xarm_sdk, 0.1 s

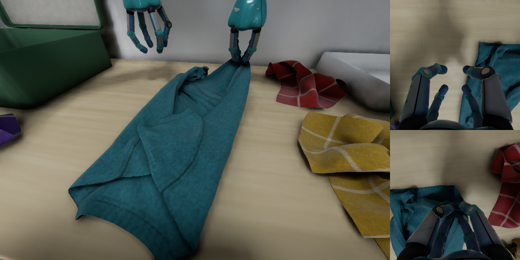R 590 -82 870, 16 -8 -98, -82 -56 -9, 1, tips 0 -7 125, 8 0 124, 0 7 124, -8 0 125. L 585 156 900, 13 -5 -99, 65 -75 13, 44, tips 0 29 123, 28 0 124, 0 -28 123, -28 0 123. Base. Head 5 42. Camera 161 7 982, 74 7 -67, 9 -100 0
right.set_servo_cartesian([589.8, -82.2, 869.7, -174.8, -8.7, -56.7])
right.set_gripper_position(4)
right.move_thumb(0.0, -7.2, 125.0)
right.move_index(8.2, 0.0, 124.0)
right.move_middle(0.0, 6.8, 124.4)
right.move_ring(-8.0, 0.0, 124.6)
left.set_servo_cartesian([585.2, 156.2, 899.7, 172.8, -3.7, 41.0])
left.set_gripper_position(294)
left.move_thumb(0.0, 28.6, 123.2)
left.move_index(28.3, 0.0, 123.6)
left.move_middle(0.0, -28.3, 123.3)
left.move_ring(-28.4, 0.0, 123.2)
base.move(0.0, 0.0, 0.0)
head.move(5.1, 41.9)

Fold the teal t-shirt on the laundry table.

right.set_servo_cartesian([590.2, -80.4, 869.3, -174.9, -9.2, -56.6])
right.set_gripper_position(0)
right.move_thumb(0.0, 25.7, 98.8)
right.move_index(-31.9, 0.0, 86.2)
right.move_middle(0.0, -30.9, 86.3)
right.move_ring(32.8, 0.0, 85.0)
left.set_servo_cartesian([585.2, 156.2, 899.6, 172.8, -3.6, 41.0])
left.set_gripper_position(295)
left.move_thumb(0.0, 28.3, 123.2)
left.move_index(28.4, 0.0, 123.5)
left.move_middle(0.0, -28.4, 123.2)
left.move_ring(-28.6, 0.0, 123.2)
base.move(0.1, 0.0, 0.0)
head.move(5.0, 41.8)
